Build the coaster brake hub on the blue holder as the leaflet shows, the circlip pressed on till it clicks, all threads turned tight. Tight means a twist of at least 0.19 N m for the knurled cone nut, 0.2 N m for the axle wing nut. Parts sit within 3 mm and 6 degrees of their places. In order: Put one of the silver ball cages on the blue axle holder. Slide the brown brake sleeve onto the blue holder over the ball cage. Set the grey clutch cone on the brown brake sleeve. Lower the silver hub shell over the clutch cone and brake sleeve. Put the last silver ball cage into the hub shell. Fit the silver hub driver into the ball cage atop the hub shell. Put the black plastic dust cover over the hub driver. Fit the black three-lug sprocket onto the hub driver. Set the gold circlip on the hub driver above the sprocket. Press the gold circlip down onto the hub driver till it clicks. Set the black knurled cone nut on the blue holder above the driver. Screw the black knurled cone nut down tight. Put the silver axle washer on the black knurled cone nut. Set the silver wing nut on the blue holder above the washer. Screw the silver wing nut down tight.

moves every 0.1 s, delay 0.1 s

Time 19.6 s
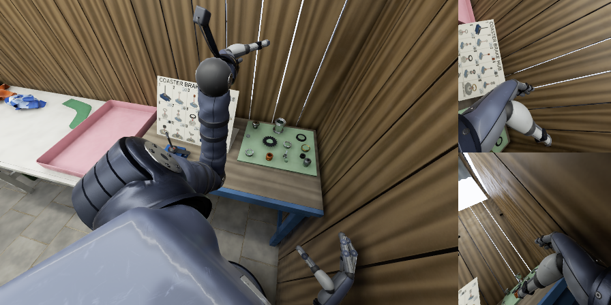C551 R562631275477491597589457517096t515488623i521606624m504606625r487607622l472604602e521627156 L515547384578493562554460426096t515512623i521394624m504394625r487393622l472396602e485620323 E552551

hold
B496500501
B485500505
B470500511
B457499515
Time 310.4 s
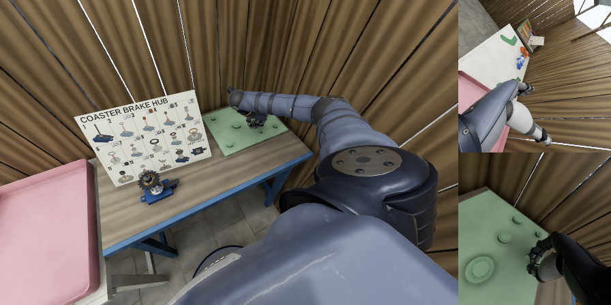C555 R529650395500600501590500544008t516533624i523557625m506557625r490540559l479540553e571581340 L346546253441493580576460552096t515512623i521394624m504394625r487393622l472396602e406619222 E464555

R478493479500482500500m499488494
R480494480500481500500r499501499l500501499
R480494481499481500500
R481494481499481500500
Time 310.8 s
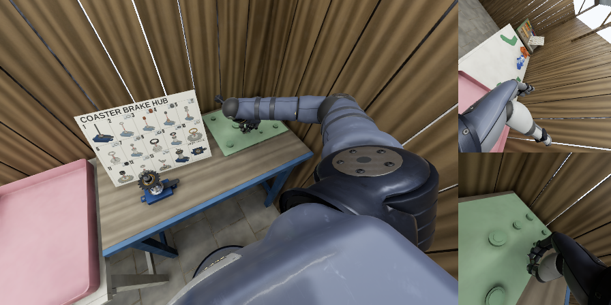C555 R519647385500600501573499568008t515533624i523556625m506556625r490541557l478541551e573580339 L346546253441493580576460552096t515512623i521394624m504394625r487393622l472396602e406619222 E464555

R481494482500481500500r500502499
R481494482500482500500
R480495481500482501500
R480494482500481501500e501495501
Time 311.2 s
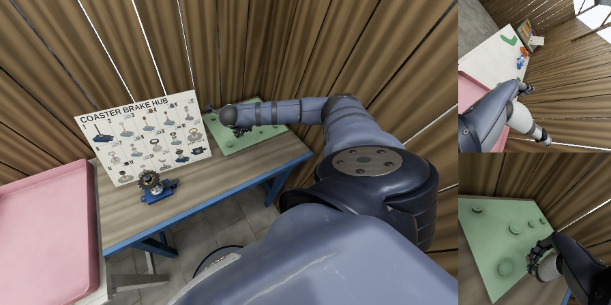C555 R510645377501600500551499586008t515533624i523556625m506556625r490543556l478541551e575579339 L346545253441493580576460552096t515512623i521394624m504394625r487393622l472396602e406619222 E464555

R481494482500481500500
R481494482500481500500
R480494481499481500500
R480494482499482500500
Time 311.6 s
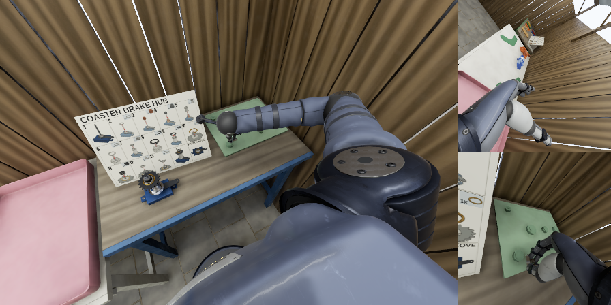C555 R501642369500600501524499597008t515533624i523556625m506556625r490543556l478541551e575578339 L346546253441493580576460552096t515512623i521394624m504394625r487393622l472396602e406619222 E464555

R480494483500482500500
R480494483500481501500
R480494483500481501500
R480494483500481500500
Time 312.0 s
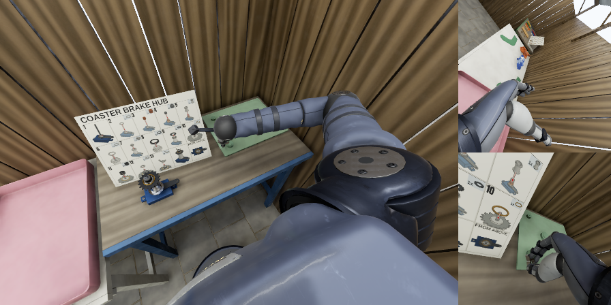C555 R492640361500600500496500600008t515533624i523556625m506556625r490543556l478541551e574578340 L346546253441493580576460552096t515512623i521394624m504394625r487393622l472396602e406619221 E464555

R480494484500481500500e495496504
R480494485500482500500i499492497m499488493
R479494485500482500500
R479494484499481500500
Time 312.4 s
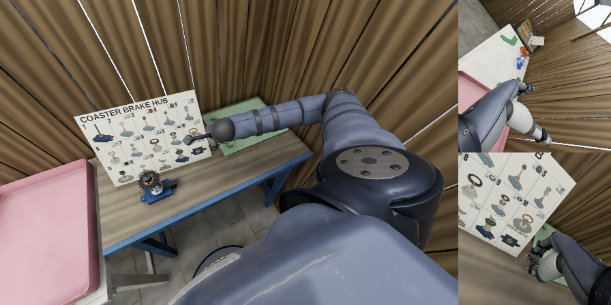C555 R483637354500600501468500595008t515533624i524556625m506556625r490543556l478541551e571577341 L346545253441493580576460552096t515512623i521394624m504394625r487393622l472396602e406619222 E464555

R479494485499481500500
R479494486500481501500
R479494486500481501500
R479494485500482500500
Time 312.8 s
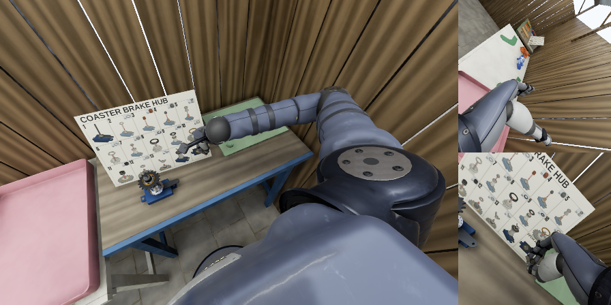C555 R474634348500600500441500581008t515533624i524556625m506556625r490543556l478541551e568577343 L346545253441493580576460552096t515512623i521394624m504394625r487393622l472396602e406619222 E464555

R479494486500482500500e488495505
R478494486500481500500
R479494486500481500500
R479494485500482501500
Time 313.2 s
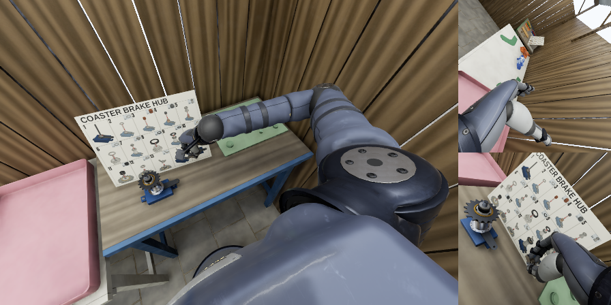C555 R464632341500600500421500561008t515533624i524556625m506556625r490543556l478541551e563575345 L346546253441493580576460552096t515512623i521394624m504394625r487393622l472396602e406619221 E464555

R479494486499482501500
R478493486499481500500
R477493486500481500500
R475493484500481500500
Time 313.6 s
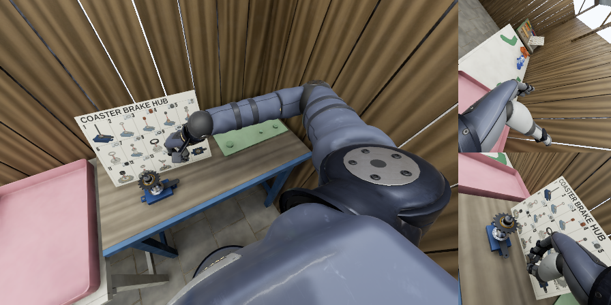C555 R455629335500600500407500536008t515533624i524556625m506556625r490543556l478541551e556574347 L346546253441493580576460552096t515512623i521394624m504394625r487393622l472396602e406619221 E464555

R472492483500482500500e472493505
R467491482500482501500e466492504
R464492480500484501500
R466496479500490500500
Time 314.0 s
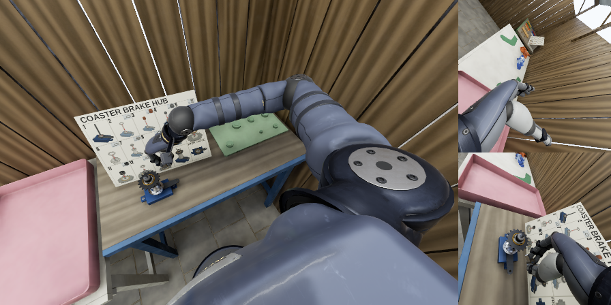C555 R442626328500600500400500508008t515533624i524556625m506556625r490543556l478541551e543571349 L346546253441493580576460552096t515512623i521394624m504394625r487393622l472396602e406619222 E464555

R471500480500495500500
R480501485
R488501490
R495500495
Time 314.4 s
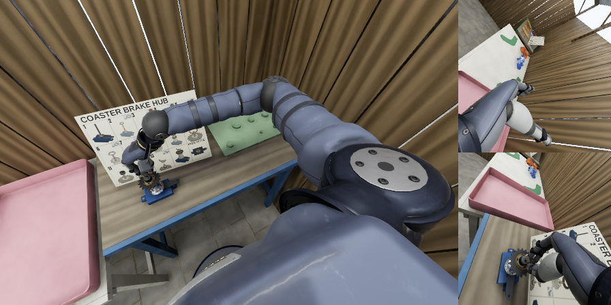C555 R429625320500600500400500498008t515533624i524556625m506556625r490543556l478541551e529572348 L346546253441493580576460552096t515512623i521394624m504394625r487393622l472396602e406619222 E464555

hold
hold
Rt502520493m499487493
hold
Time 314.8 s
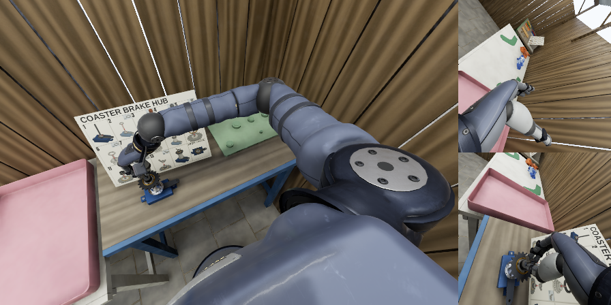C555 R428626319500600500400500498008t515533624i524556625m506556625r490543556l478541551e527573347 L346546253441493580576460552096t515512623i521394624m504394625r487393622l472396602e406619222 E464555

hold
R500501501
R500502502
R500506501
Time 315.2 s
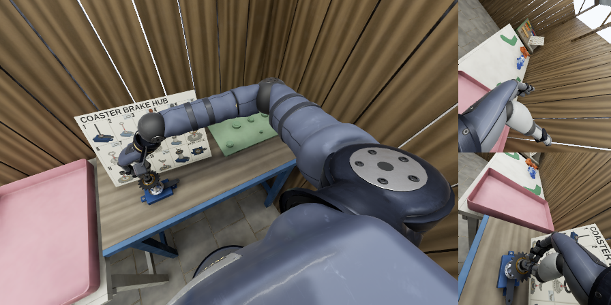C555 R428626319500600500400500498008t515533624i524556625m506556625r490543556l478541551e528573347 L346546253441493580576460552096t515512623i521394624m504394625r487393622l472396602e406619222 E464555

R500509500
R500509500
R501507500
hold
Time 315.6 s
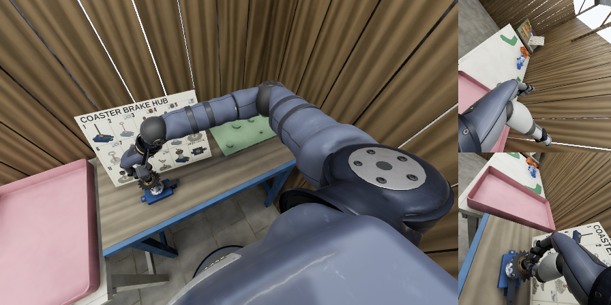C555 R428629319500600500400500498007t516533624i524556625m506555625r490543556l478541551e528575347 L346546253441493580576460552096t515512623i521394624m504394625r487393622l472396602e406619222 E464555

hold
hold
R500501500500510500500
R501502500499521500500
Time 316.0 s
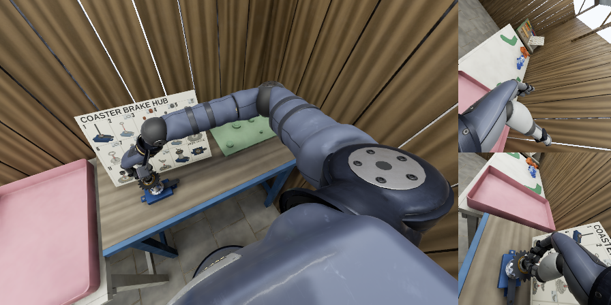C555 R428629319500600500400500500008t516533624i524556625m506555625r490543556l478541551e528575347 L346546253441493580576460552096t515512623i521394624m504394625r487393622l472396602e406619222 E464555

R501502500499532499500e490511494
R501502500500541499500
R501502500500546500500
R500502500500545500500t500516495i498494498m500491495e469516484
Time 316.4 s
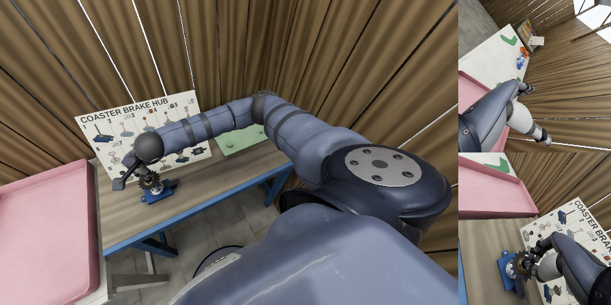C555 R428630319500600500413500550008t516533624i524556625m506555625r490543556l478541551e524580344 L346546253441493580576460552096t515512623i521394624m504394625r487393622l472396602e406619222 E464555

R500501500500537499500t500505499i499498500m500497499
R500501500500527499500t500499500i500501500m500501500
R500501499t501498500i500502500m499502500
R501500498500501500500t501497500i500504500m500503500
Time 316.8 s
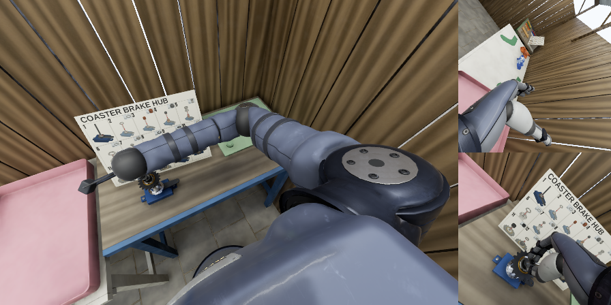C555 R428630319500600500446500584011t515531625i524557625m506557625r490543556l478541551e513586338 L346546253441493580576460552096t515512623i521394624m504394625r487393622l472396602e406619222 E464555

Rt501496500i500505500m500504500
R501500499500499500500t500489500i501515500m500515500r500498504l500500503
R500500500500498500500t500484500i500520500m500523500r500499503l500499503
R499499500500497500500t499488500i499516500m500517500r500498507l501498506
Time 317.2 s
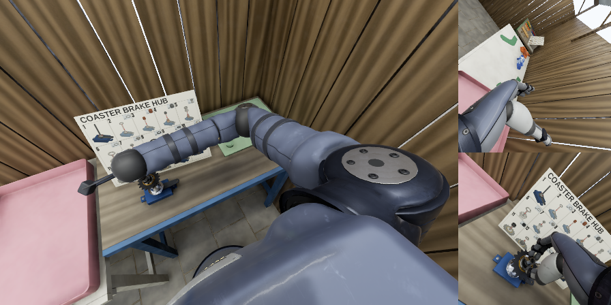C555 R428630318500600500445500583029t516524625i525568625m506567625r490542558l478541553e512586338 L346545253441493580576460552096t515512623i521394624m504394625r487393622l472396602e406619222 E464555

R498499501500497500500m500507500r500499504
R498500501500497500500r500500504l500500503
R499500502500498500500r500500502l500500502
R499500502500498500500r500500502
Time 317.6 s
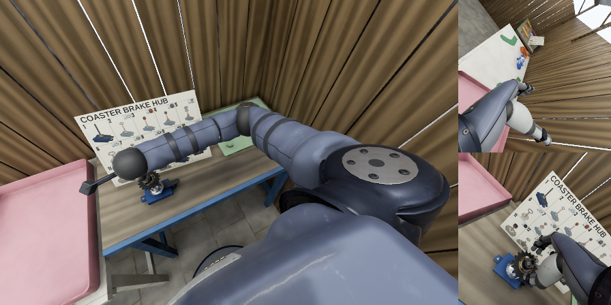C555 R427630319500600500441500581050t515514625i524580625m506579625r490541563l478540558e513586338 L346546253441493580576460552096t515512623i521394624m504394625r487393622l472396602e406619222 E464555

R498500502499497500500
R496500502499497500500r500500502l501500501
R491499500500495500500r500499501
R485499499500494500500r500499501
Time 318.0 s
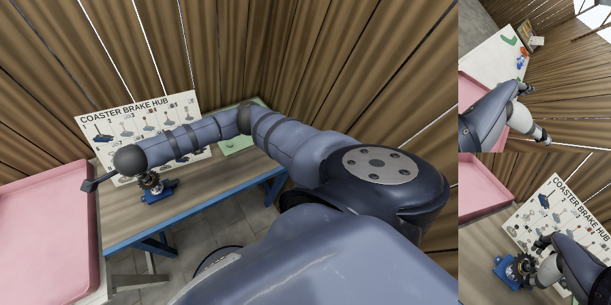C555 R426630320500600500438500578050t515514625i523580625m506579625r490541565l479539559e514585339 L346546253441493580576460552096t515512623i521394624m504394625r487393622l472396602e406619222 E464555

R483500502500493500500
R483500506500493501500e494493501
R487500510500493501500
R492499513500493500500
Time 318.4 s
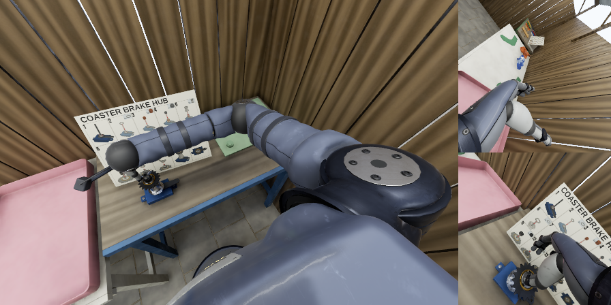C555 R419629322500600500430500571053t514511625i523580625m506579625r490540566l479539559e510583339 L346545253441493580576460552096t515512623i521394624m504394625r487393622l472396602e406619222 E464555

R497500514500493500500t501504499
R501500514501493501500t500505499
R507500513501493501500t498506499
R511500510500493500500t496505500
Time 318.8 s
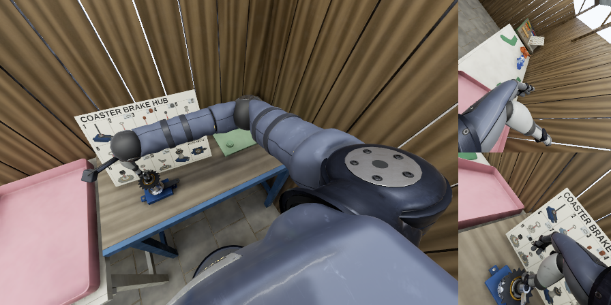C555 R418629327500600500422500563051t518513624i523580625m506579625r490540566l479539559e513581340 L346545253441493580576460552096t515512623i521394624m504394625r487393622l472396602e406619222 E464555

R514500505500493500500t495503500
R516501499500492500500t494501500
R515501494500492500500t494498500
R512501490500493500500t494496500
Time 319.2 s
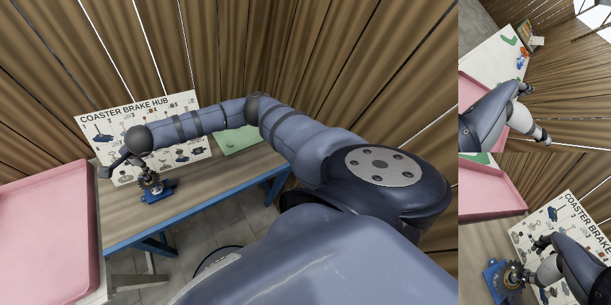C555 R423629327500600500416500554045t516520624i523580625m506579625r490540566l479539559e520580343 L346545253441493580576460552096t515512623i521394624m504394625r487393622l472396602e406619222 E464555

R508502486500493499500t496495500
R503501483500492500500t499494501
R497500482500492500500t501494501
R492500484499493500500t503495501
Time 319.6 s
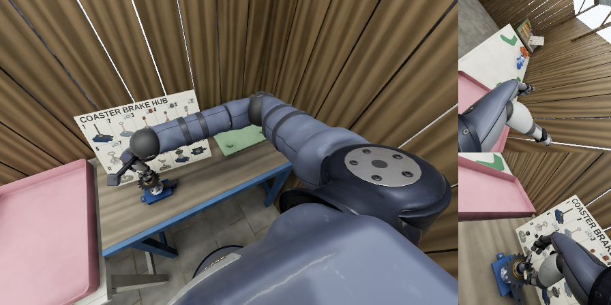C555 R425629321500600500410499544049t510516624i523580625m506579625r490540566l479539559e522581343 L346545253441493580576460552096t515512623i521394624m504394625r487393622l472396602e406619222 E464555

R488500488499493500500t504497500e489496498
R486500493500493500500t505499500
R485500498500493500500t506501500
R485500502500493500500t506503500
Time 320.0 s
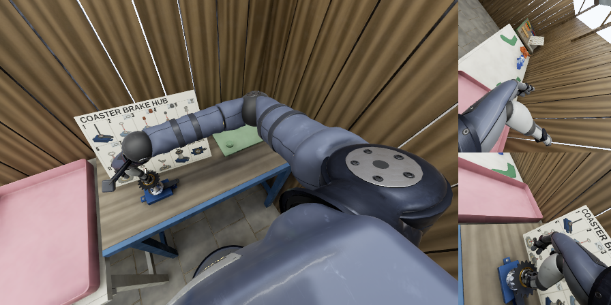C555 R420630317500600500406500534055t512509624i523580625m506579625r490540566l479539559e518580343 L346545253441493580576460552096t515512623i521394624m504394625r487393622l472396602e406619222 E464555

R487499507500493500500t505505500
R491499511500493501500t503507500
R497500513500493501500t501508500
R502500514500493500500t499508500
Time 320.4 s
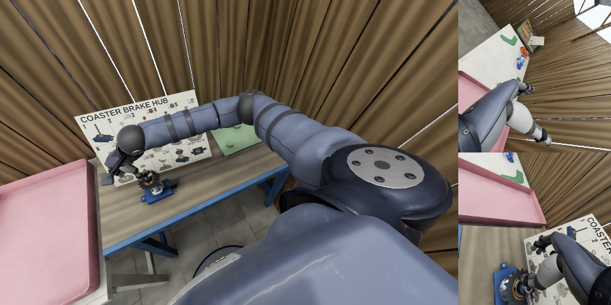C555 R415630320500600500403500523054t519510625i523580625m506579625r490540566l479539559e515578343 L346546253441493580576460552096t515512623i521394624m504394625r487393622l472396602e406619222 E464555

R507500513500494500500t497507500
R511500511501493500500t495505499
R515501506501493500500t493502499
R516501501500493500500t492498500
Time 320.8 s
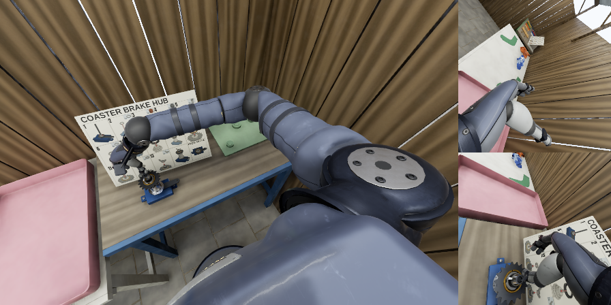C555 R418629324500600500401500513044t520520624i523580625m506579625r490540566l479539559e519577344 L346546253441493580576460552096t515512623i521394624m504394625r487393622l472396602e406619222 E464555

R516502496500493500500t492495500
R514502491500493500500t494493501
R511502487499492499500t496491500
R506502484499492499500t499491501e500497501
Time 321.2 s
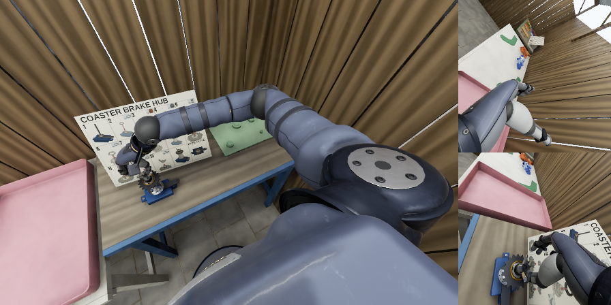C555 R424630321499600500400499502045t511520624i523580625m506579625r490540566l479539559e524576345 L346546253441493580576460552096t515512623i521394624m504394625r487393622l472396602e406619221 E464555

R500501483500493500500t502493500
R494500483500493500500t504495500
R490500487500493500500t505497500
R487499491500493500500t506500501
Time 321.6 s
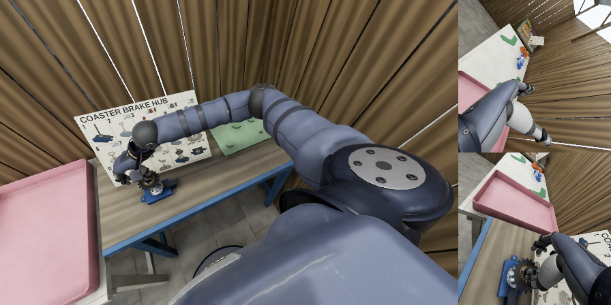C555 R423630314500600500400500490055t510509624i523580625m506579625r490540566l479539559e522576345 L346545253441493580576460552096t515512623i521394624m504394625r487393622l472396602e406619222 E464555

R486499497500493500500t506503501
R486500501500493500500t505506501
R488500506500493500500t503509500
R491500511500493501500t500510500
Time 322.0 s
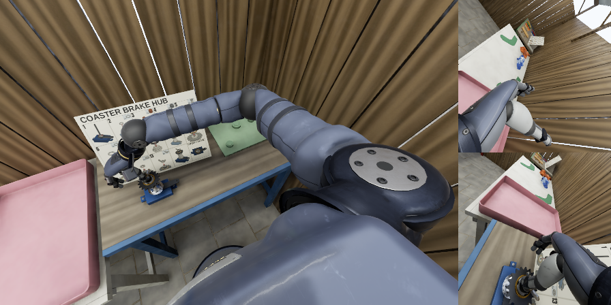C555 R417630313501600500402501479057t518507625i523580625m506579625r490540566l479539559e516575344 L346545253441493580576460552096t515512623i521394624m504394625r487393622l472396602e406619222 E464555

R496500514500493501500t497510500
R501500515500493500500t495507500
R507500514500493500500t494505499
R511500512500493500500t493502499
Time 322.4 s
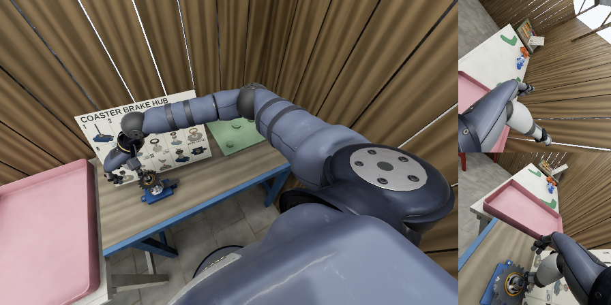C555 R416630318500600500405500469046t520518625i523580625m506579625r490540566l479539559e516575344 L346545253441493580576460552096t515512623i521394624m504394625r487393622l472396602e406619222 E464555

R514501508501493500500t493498499e513496505
R517502503501493500500t493495500
R517502497500492500500t494492500
R516502493499492500500t497490501
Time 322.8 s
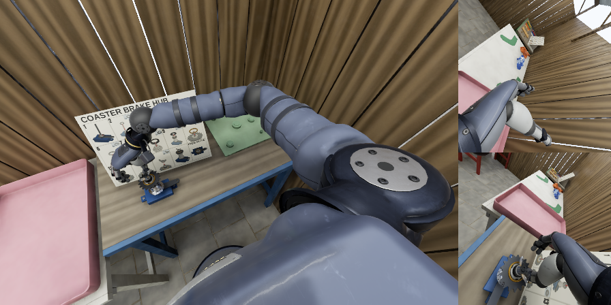C555 R422630320500600501409500459042t513522623i523580625m506579625r490540566l479539559e520574346 L346546253441493580576460552096t515512623i521394624m504394625r487393622l472396602e406619222 E464555

R512501488500493500500t500490501
R507500485500493499500t502493501
R501500483500493499500t504496500
R495500484500493500500t505498500
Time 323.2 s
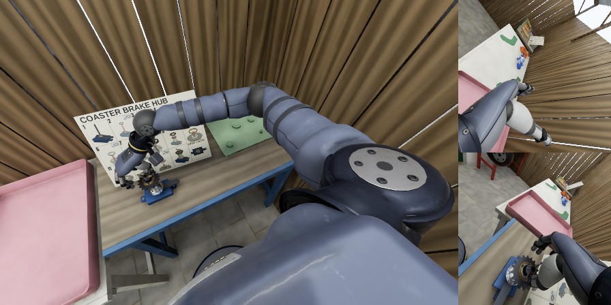C555 R426630314500600500414500449053t509511624i523580625m506579625r490540566l479539559e522575345 L346546253441493580576460552096t515512623i521394624m504394625r487393622l472396602e406619221 E464555

R491500487500493500500t506501500
R489499490499493500500t506504501
R487500496500493500500t506507501
R486500501500493500500t504509500
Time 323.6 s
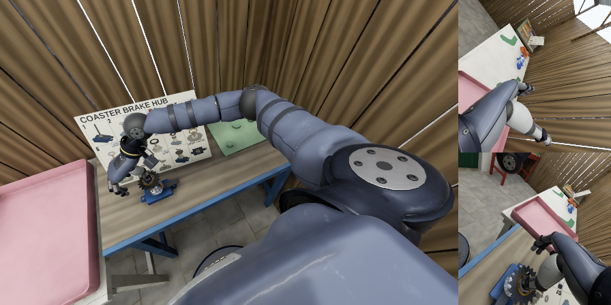C555 R422630309500600500420500439058t516506624i523580625m506579625r490540566l479539559e517576344 L346546253441493580576460552096t515512623i521394624m504394625r487393622l472396602e406619221 E464555

R488499506500493500500t500509500
R490499509500493501500t497508500
R494500508t494506500
Rt493504499
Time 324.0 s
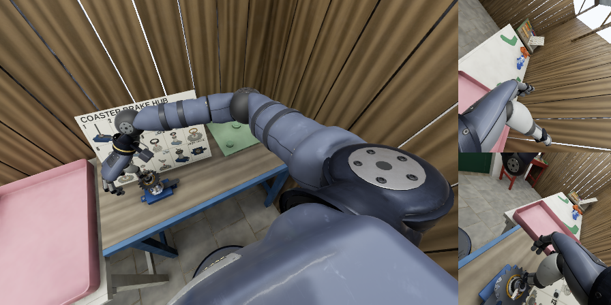C555 R418630312500600500427500432049t521515625i523580625m506579625r490540566l479539559e511576342 L346546253441493580576460552096t515512623i521394624m504394625r487393622l472396602e406619222 E464555

Rt493502499
Rt494500499
Rt494498500
R500500506500498500500t495497500
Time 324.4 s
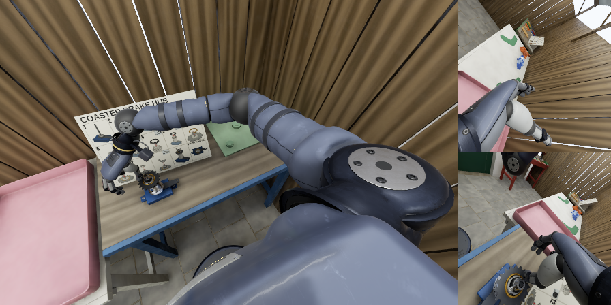C555 R417630312500600500427500432046t516519624i523580625m506579625r490540566l479539559e511577342 L346545253441493580576460552096t515512623i521394624m504394625r487393622l472396602e406619222 E464555

R501500511500495500500t496496500
R505500514500493500500t496496500
R509500513500493500500
R513501511501494500500t497495500
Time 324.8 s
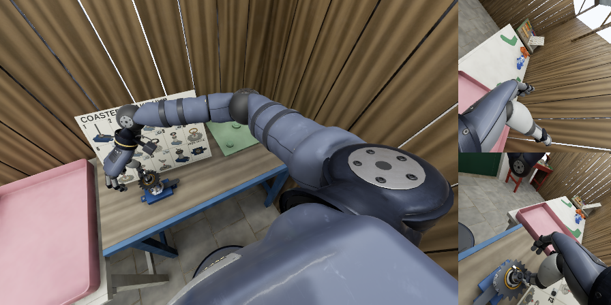C555 R419630315500600500432500426046t514518624i523580625m506579625r490540566l479539559e511577342 L346546253441493580576460552096t515512623i521394624m504394625r487393622l472396602e406619222 E464555

R516501506500495500500t499494500e510498505
R516500500500497500500t501494501
R514500495t502496501
R511500491t503497501
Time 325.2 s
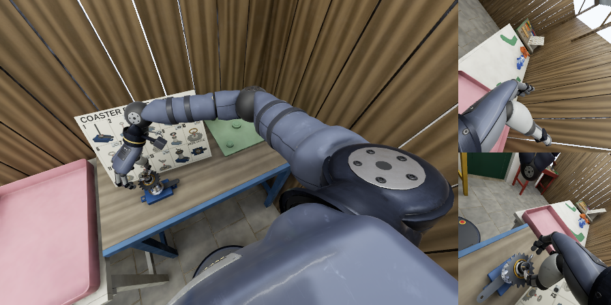C555 R425630317500600500437500422052t510513624i523580625m506579625r490540566l479539559e516576343 L346546253441493580576460552096t515512623i521394624m504394625r487393622l472396602e406619221 E464555

R507500487t504499500
R503500485t505500500
R498500485t506502500
R493500487t506504500
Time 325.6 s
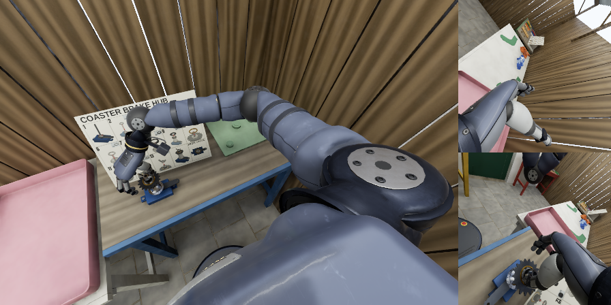C555 R427631311500600500437500422055t512509624i523580625m506579625r490540566l479539559e518577344 L346546253441493580576460552096t515512623i521394624m504394625r487393622l472396602e406619221 E464555

R489500489t505505500
R486499494t503506500
R485499499t501507500
R486499504t499508499
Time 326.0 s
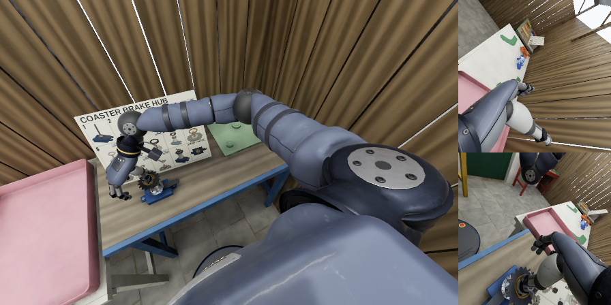C555 R422631308500600500437500422054t519510625i523580625m506579625r490540566l479539559e513577342 L346546253441493580576460552096t515512623i521394624m504394625r487393622l472396602e406619222 E464555

R488500509
R491499508500499500500t496505499
R496498501500498500500t494503500
R499492498500497500500t494501500e497493501
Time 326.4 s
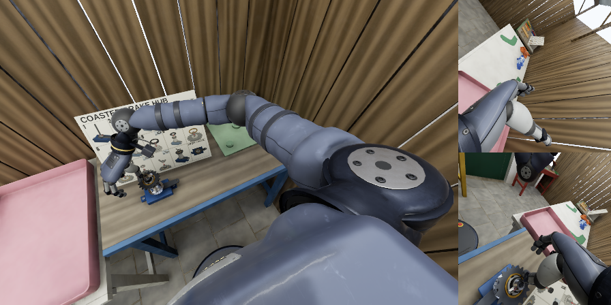C555 R418630310500600500438500422047t520518624i523580625m506579625r490540566l479539559e509577340 L346546253441493580576460552096t515512623i521394624m504394625r487393622l472396602e406619222 E464555

R501484498500496500500t495501500i500499500
R506483504500496500500t499504500i500491500m500491500
R513489510500495500500i500488500m500489500
R518495515500495500500m500490500
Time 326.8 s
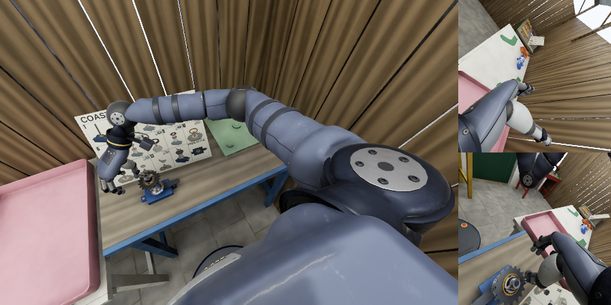C555 R420625311500600500442500418039t514520624i524575625m506574625r490540566l479539559e509574341 L346546253441493580576460552096t515512623i521394624m504394625r487393622l472396602e406619222 E464555

R519498517500495500500t501503500
R517499515500496500500
R513499511500497500500t501503500
R507499506t500499500
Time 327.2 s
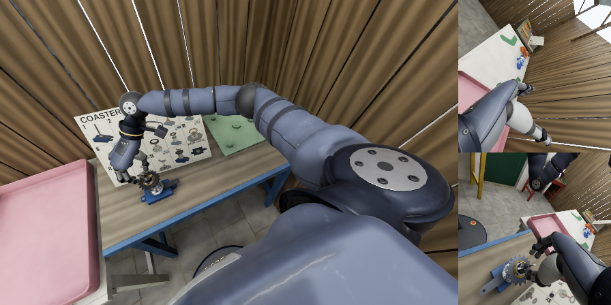C555 R428624317500600500448500415029t515524624i523568625m506567625r490540566l479539559e515574344 L346546253441493580576460552096t515512623i521394624m504394625r487393622l472396602e406619221 E464555

Rt500504499i500497499m500497499r500500499l500500499
Rt500502500i500499500m501500500r500501500l500499500
Rt500505499i500498499m500498499l500500499
Rt501512498i499495499m500495499r500500497l500500498
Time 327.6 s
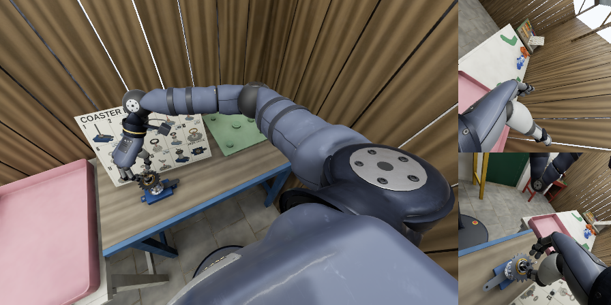C555 R429623318500600500449500414025t515526624i523566625m506566625r490540566l479539559e517574344 L346546253441493580576460552096t515512623i521394624m504394625r487393622l472396602e406619222 E464555

R501500500t500498501i500501501m500501501r500499500l500500501
Rt500496501l500500501
R500505500i501504501r500500502
R500512500e499502499
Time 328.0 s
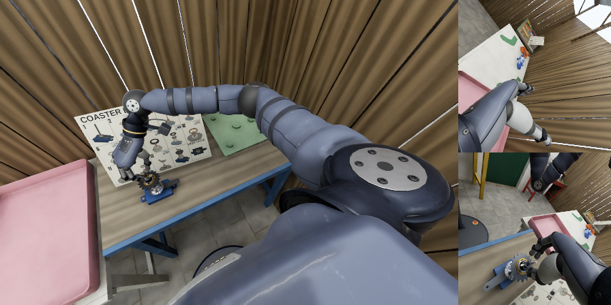C555 R429624318500600500449500414024t515527624i523566626m506566625r490540565l479539559e517574344 L346546253441493580576460552096t515512623i521394624m504394625r487393622l472396602e406619222 E464555

R500514500
R500512500
R501508500500506500500
R500503500500516500500
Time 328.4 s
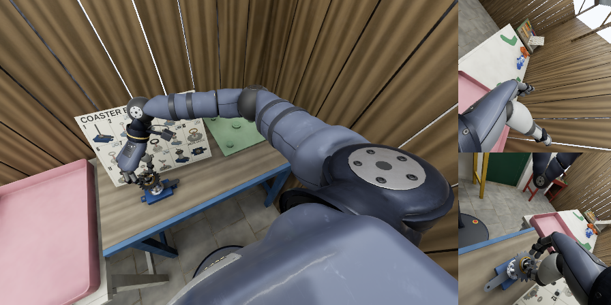C555 R429629318500600500448500415026t515526624i524567625m506567626r490540566l479539559e517576344 L346546253441493580576460552096t515512623i521394624m504394625r487393622l472396602e406619221 E464555

R500500499500527500500
R500500498500535500500
R499500499500538500500
R499499499500540500500e516511500
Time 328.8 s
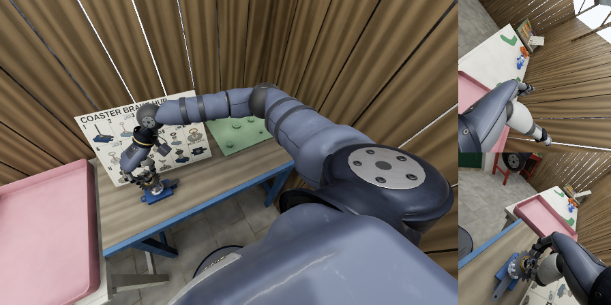C555 R429630318500600500416501445027t515526624i524567625m506568626r490540566l479539559e524576346 L346546253441493580576460552096t515512623i521394624m504394625r487393622l472396602e406619221 E464555

R498500499500541500500t500501501e512532491
R498500500500544500500t501501501m500499499e505536487
R498500501500546500500
R498500501501548500500m499498499
